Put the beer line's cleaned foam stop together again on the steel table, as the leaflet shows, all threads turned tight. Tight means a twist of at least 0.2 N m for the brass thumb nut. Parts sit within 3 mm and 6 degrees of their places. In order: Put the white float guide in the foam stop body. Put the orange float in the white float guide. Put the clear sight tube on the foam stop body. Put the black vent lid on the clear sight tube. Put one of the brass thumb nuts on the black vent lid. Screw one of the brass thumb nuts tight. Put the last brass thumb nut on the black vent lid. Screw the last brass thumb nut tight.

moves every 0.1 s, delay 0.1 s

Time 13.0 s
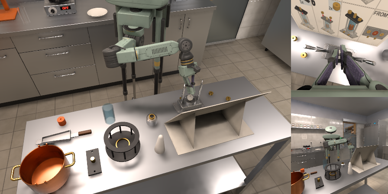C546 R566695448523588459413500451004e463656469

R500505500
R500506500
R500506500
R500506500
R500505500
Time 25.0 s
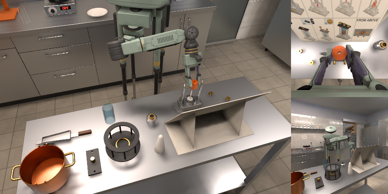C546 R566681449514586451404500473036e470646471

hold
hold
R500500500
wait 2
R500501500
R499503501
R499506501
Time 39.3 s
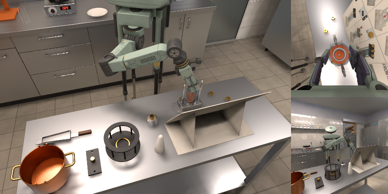C546 R566683448549587500502500400055e457668468

R499506501
R499506501
R499506500
R500505500
R500505500
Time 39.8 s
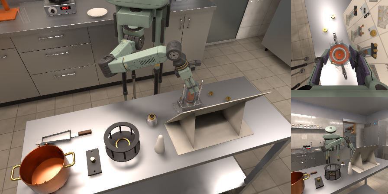C546 R566686448549587500502500400055e456670468

R500506500
R500506500
R500506500
R500505500
R500503500
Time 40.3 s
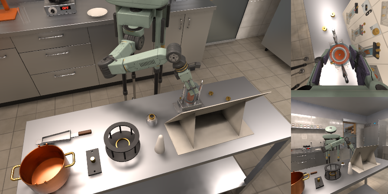C546 R566689448549587500502500400055e455671468

hold
hold
R500502500500500500517
hold
hold
hold
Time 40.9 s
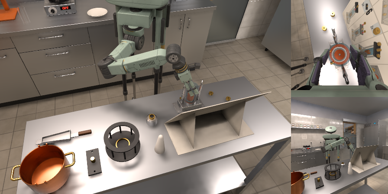C546 R566690448550587500501500400062e455672468

hold
hold
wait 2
R494489500
R486478499
R474474495500503500500
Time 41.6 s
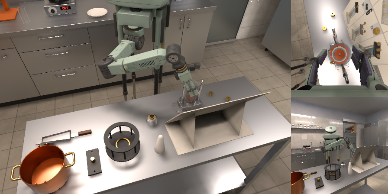C546 R565688448549587501502500400072e455671469

R463480491500506500497
R455490486500512500500
R451498483500517501497
R449503481501520501500
R449504480501522500500e464505523
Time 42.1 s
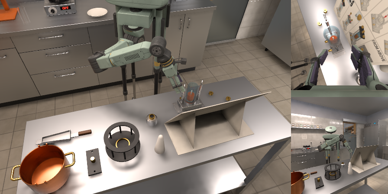C546 R545680443549587492485499401068e440668476

R450504478500522500500e469505522
R452504475500522501497
R453503471500523501500
R454502469500523501500
R455501467500523501500
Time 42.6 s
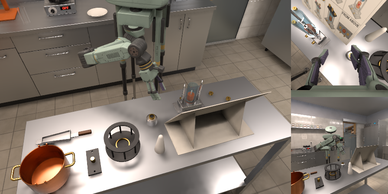C546 R519682430542587474447500415065e424669488

R457501466501522501496
R458501463500523501500
R459500462500523501500
R460500462500523500500
R460500462500523500497
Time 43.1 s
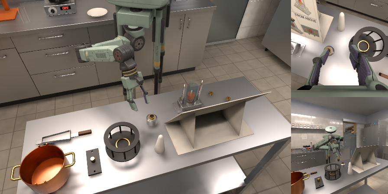C546 R496682412527588460417500445061e420665493

R460500462500523501500
R461500463499522501500e508494493
R461499462499523501500
R460500461500523500497
R461501462500523500500
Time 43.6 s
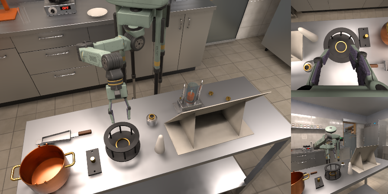C546 R474683392508588454401500484058e423661491

R461503464499523501500
R461508463499523501500
R465515465499521501500
R471525471499517501500
R479532479499513501500
